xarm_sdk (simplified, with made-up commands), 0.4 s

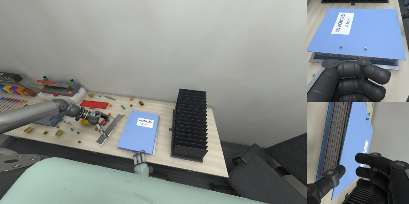R 277 126 95, 87 37 -32, 24 24 94, 16, tips 0 -30 144, 23 5 139, 0 4 138, -23 4 136. L 419 365 154, 15 -76 -64, -99 -8 -14, 55, tips 0 94 133, 23 22 98, 0 22 98, -23 22 98. Base. Head 10 50. Camera 127 17 797, 63 11 -77, 17 -98 0
right.set_servo_cartesian([277.2, 126.4, 95.1, 109.0, 7.1, 115.2])
right.set_gripper_position(110)
right.move_thumb(0.0, -29.9, 144.5)
right.move_index(23.0, 5.2, 139.1)
right.move_middle(0.0, 4.1, 137.6)
right.move_ring(-23.0, 3.8, 136.0)
left.set_servo_cartesian([418.9, 365.2, 153.7, -167.9, -49.4, -94.8])
left.set_gripper_position(369)
left.move_thumb(0.0, 94.2, 133.1)
left.move_index(23.0, 21.6, 97.5)
left.move_middle(0.0, 21.7, 97.8)
left.move_ring(-23.0, 21.7, 97.8)
base.move(0.0, 0.0, 0.0)
head.move(10.1, 50.0)

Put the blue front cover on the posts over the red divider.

right.set_servo_cartesian([272.6, 126.6, 94.5, 109.0, 7.1, 115.2])
right.set_gripper_position(207)
right.move_thumb(0.0, -26.9, 144.5)
right.move_index(23.0, 22.1, 146.1)
right.move_middle(0.0, 22.1, 145.4)
right.move_ring(-23.0, 21.5, 145.6)
left.set_servo_cartesian([419.4, 365.0, 153.5, -168.0, -49.4, -94.8])
left.set_gripper_position(367)
left.move_index(23.0, 21.6, 98.1)
left.move_middle(0.0, 21.7, 98.3)
left.move_ring(-23.0, 21.7, 98.3)
